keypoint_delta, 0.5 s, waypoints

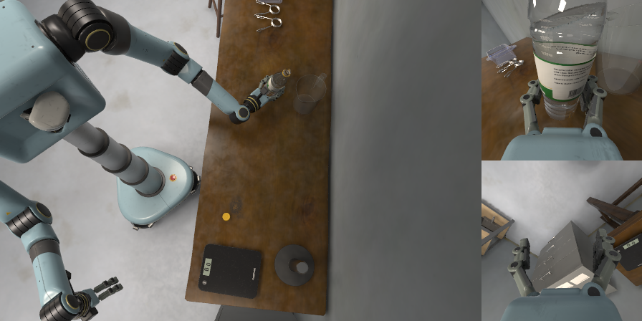R -454 1053 -151, 0 100 0, 77 0 64, 104. L 138 1149 663, 68 19 71, 65 28 -70, 55. Camera 1233, -1 96 27, 100 1 0

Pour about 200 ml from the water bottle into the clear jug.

R500500500 L515494535464511542483473508
